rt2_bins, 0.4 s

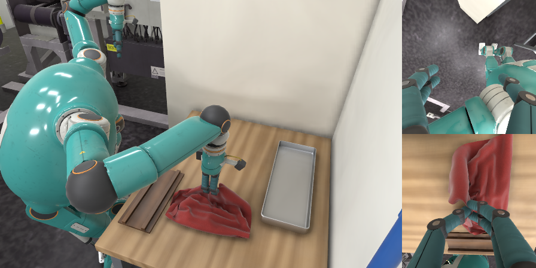R 398 -399 958, 3 4 -100, -56 -83 -5, 0, tips 0 -5 145, 12 4 147, -12 5 147. L 197 327 1101, -10 -1 -99, -1 -100 1, 106, tips 0 62 145, 12 -61 146, -12 -61 146. Base. Camera 209 -950 1583, 21 77 -60, 97 -26 1

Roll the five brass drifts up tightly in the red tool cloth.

0 111 107 126 135 124 125 255 128 128 128 128 128 128 128 128 128 128 128 128 128 128 128 39 128 128 128 128 128 128 128 128 128 128 128 128
